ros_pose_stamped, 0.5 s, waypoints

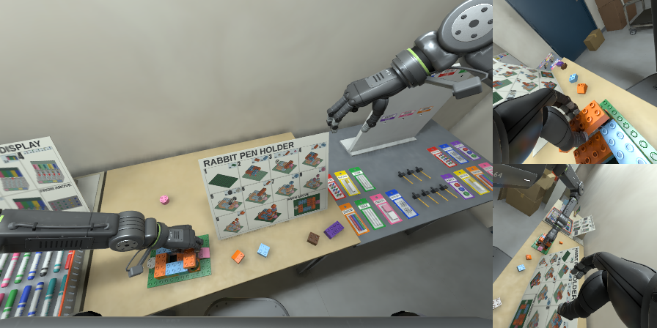R 449 -218 423, 0 0 -100, 6 100 0, 51, tips 13 8 105, 20 71 105, 6 71 105, -8 34 55, -18 33 50. L 294 169 81, 0 0 -100, -19 98 0, 26, tips 12 -19 104, 20 -57 105, 6 -57 105, -9 -36 47, -18 -36 43. Base. Head 0 52. Camera 129 0 702, 62 0 -78, 0 -100 0
right_pose: {position: {x: 0.4486, y: -0.2182, z: 0.4230}, orientation: {x: -0.032, y: -0.999, z: -0.002, w: 0.000}}
right_gripper: {position: 0.0512}
right_thumb: {thumb_x: 0.0128, thumb_y: 0.0075, thumb_z: 0.1046}
right_index: {index_x: 0.0196, index_y: 0.0712, index_z: 0.1051}
right_middle: {middle_x: 0.0055, middle_y: 0.0715, middle_z: 0.1053}
right_ring: {ring_x: -0.0084, ring_y: 0.0336, ring_z: 0.0554}
right_little: {little_x: -0.0181, little_y: 0.0326, little_z: 0.0499}
left_pose: {position: {x: 0.2943, y: 0.1694, z: 0.0811}, orientation: {x: -0.095, y: 0.996, z: 0.000, w: 0.002}}
left_gripper: {position: 0.0259}
left_thumb: {thumb_x: 0.0124, thumb_y: -0.0190, thumb_z: 0.1042}
left_index: {index_x: 0.0198, index_y: -0.0574, index_z: 0.1052}
left_middle: {middle_x: 0.0059, middle_y: -0.0575, middle_z: 0.1055}
left_ring: {ring_x: -0.0089, ring_y: -0.0358, ring_z: 0.0467}
left_little: {little_x: -0.0183, little_y: -0.0355, little_z: 0.0430}
base: {forward: 0.0000, left: 0.0000, turn_left: 0.000}
head: {pan: 0.000, tilt: 0.900}

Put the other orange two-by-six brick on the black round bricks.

right_pose: {position: {x: 0.4486, y: -0.2179, z: 0.4230}, orientation: {x: -0.036, y: -0.999, z: 0.000, w: 0.001}}
right_gripper: {position: 0.0515}
right_thumb: {thumb_x: 0.0130, thumb_y: 0.0077, thumb_z: 0.1046}
right_index: {index_x: 0.0204, index_y: 0.0727, index_z: 0.1049}
right_middle: {middle_x: 0.0055, middle_y: 0.0713, middle_z: 0.1052}
right_ring: {ring_x: -0.0084, ring_y: 0.0336, ring_z: 0.0556}
right_little: {little_x: -0.0175, little_y: 0.0328, little_z: 0.0491}
left_pose: {position: {x: 0.2932, y: 0.1663, z: 0.0685}, orientation: {x: -0.095, y: 0.995, z: -0.008, w: 0.008}}
left_gripper: {position: 0.0112}
left_thumb: {thumb_x: 0.0139, thumb_y: -0.0364, thumb_z: 0.0997}
left_index: {index_x: 0.0192, index_y: -0.0492, index_z: 0.1038}
left_middle: {middle_x: 0.0049, middle_y: -0.0480, middle_z: 0.1020}
left_ring: {ring_x: -0.0086, ring_y: -0.0355, ring_z: 0.0468}
left_little: {little_x: -0.0181, little_y: -0.0350, little_z: 0.0429}
base: {forward: -0.0010, left: 0.0000, turn_left: 0.000}
head: {pan: 0.003, tilt: 0.903}
